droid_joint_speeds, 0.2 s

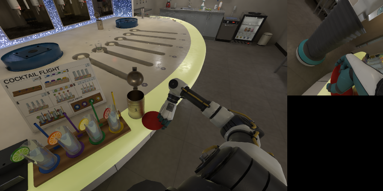R joints 4 60 100 100 -103 -113, 333 -396 10, 18 13 -98, -57 82 0, 41, tips 16 8 124, 15 85 125, 6 44 75, -10 40 67, -22 39 60. Torso joints 405. Base. Head -35 41. Camera 63 -55 595, 60 -43 -67, -58 -81 0

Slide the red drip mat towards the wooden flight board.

[0.18, -0.18, -0.03, -0.13, -0.17, 0.10, 0.57, 0.000, 0.000, 0.000, 0.000, 0.000, 0.000, 0.000, 0.000, 0.000, 0.000, 0.000, 0.000, 0.000, 0.000, 0.000, 0.000, 0.000, 0.000, 0.00, 0.00, 0.00]
